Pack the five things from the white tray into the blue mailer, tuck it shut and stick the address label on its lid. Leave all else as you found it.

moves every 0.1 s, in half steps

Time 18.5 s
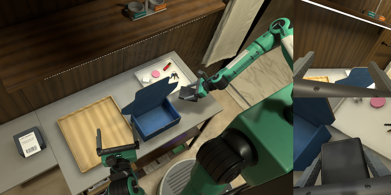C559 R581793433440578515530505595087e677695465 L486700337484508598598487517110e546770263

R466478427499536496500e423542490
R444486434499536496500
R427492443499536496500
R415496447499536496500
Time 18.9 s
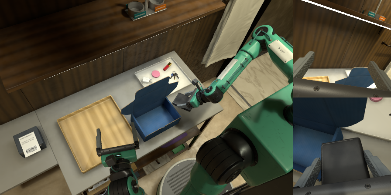C559 R570790419449580530555504584087e657705461 L486700337484508598598487517110e546770263

R413496451498534495500
R413496451498534495500
R415498452499534496500
R417498452499532497500
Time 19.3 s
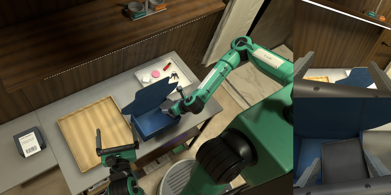C559 R550790408462583541575502567087e632714449 L486700337484508598598487517110e546770263

R425496455499530497500
R444496466499522497500
R465496479501514498500
R486498491500506500500
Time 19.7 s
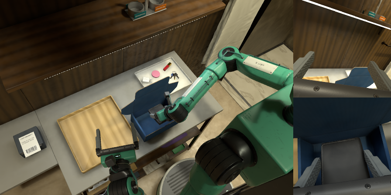C559 R537790400471584546585500553087e617719438 L486700337484508598598487517110e546770263

hold
hold
hold
R499510504
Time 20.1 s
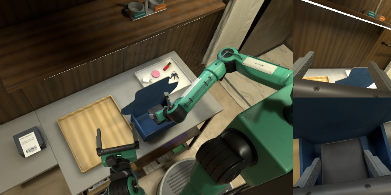C559 R537790400471584546585500552087e617719437 L486700337484508598598487517110e546770263

R497528508
R495552513
R492570518
R492574518e496528480
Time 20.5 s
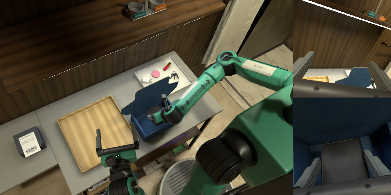C559 R535801403472584546585500552087e617724435 L486700337484508598598487517110e546770263

R492568516502498501500
R494552513
R497538508
R501524504
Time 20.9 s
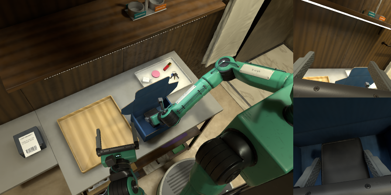C559 R533813406471584547585500553087e617729431 L486700337484508598598487517110e546770263

R501520503500500500513
R502512501
hold
hold
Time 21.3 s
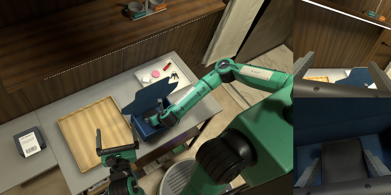C559 R532817407471584547585500553087e617731430 L486700337484508598598487517110e546770263

hold
hold
hold
hold
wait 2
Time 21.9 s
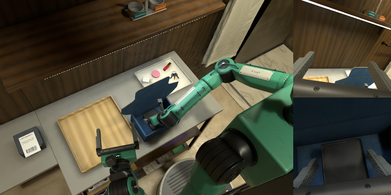C559 R533816406471584547585500553100e617730430 L486700337484508598598487517110e546770263

R505484498
R507468492
R512442485
R516420478498500499500
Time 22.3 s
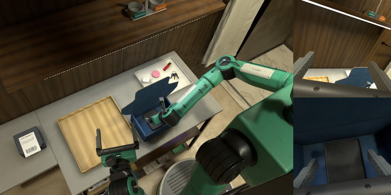C559 R534807404471584546585500553100e617728432 L486700337484508598598487517110e546770263

R517406476
R522406480
R542422502500502500500
R564450529502506501500e541470546
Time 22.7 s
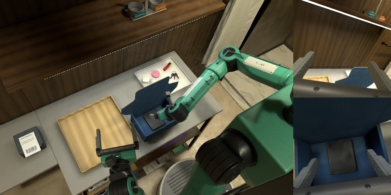C559 R541790403472584546585500552100e619719439 L486700337484508598598487517110e546770263

R579480553502510501500e557478549
R584504563502510501500
R583514567502508501500
R583514567502510501500
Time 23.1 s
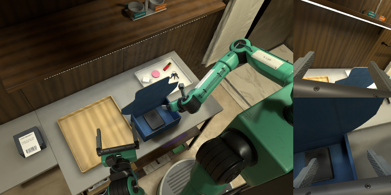C559 R558790417474583549589500546100e634716450 L486700337484508598598487517110e546770263

R581512566502510501500
R581512566502510501500
R581512566504510501500
R580514568504510501500
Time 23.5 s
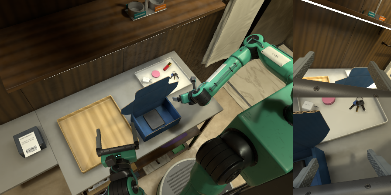C559 R575793431477582552592500539100e652715457 L486700337484508598598487517110e546770263

R571514575502510501500
R560514582503510499500e568480517
R542514593503510499500e552476514
R523514599502510501500e539480509
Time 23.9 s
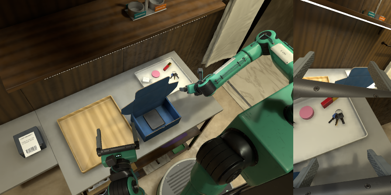C559 R586797450481581555595500532100e667711461 L486700337484508598598487517110e546770263

R503512601504510501500e521488505
R491512600504510501500e503492503
R481512597502510501500
R474512595502510501480
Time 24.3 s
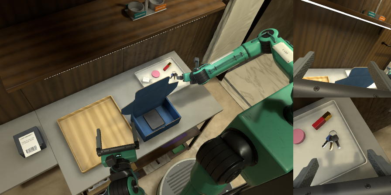C559 R583800472485580558597500525100e669709462 L486700337484508598598487517110e546770263

R462512580504508501500
R452514560504508501473
R456512529502506501500
R466508505501504503500
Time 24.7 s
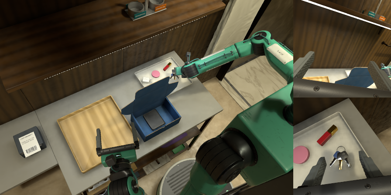C559 R573803483488579560598500520067e660711460 L486700337484508598598487517110e546770263

R484504497
R497500497
R503498499500500500500
hold
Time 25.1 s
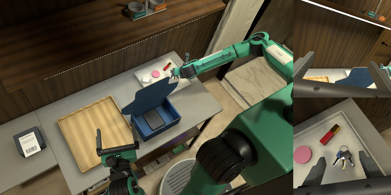C559 R572804483488579560598500519067e658712459 L486700337484508598598487517110e546770263

R502500501
R501508504
R501522511
R499540516
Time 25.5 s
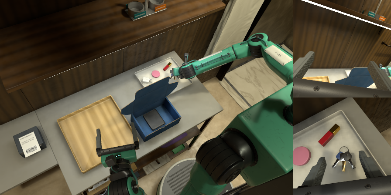C559 R572806484488579560598500519067e657714459 L486700337484508598598487517110e546770263

R497552520
R500550519e475526485
R500538513502500501500
R502530507
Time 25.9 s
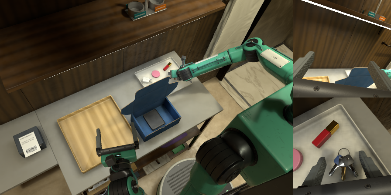C559 R571818488488579560598500519067e653719456 L486700337484508598598487517110e546770263

R503524503
R501512503500500500500
hold
hold
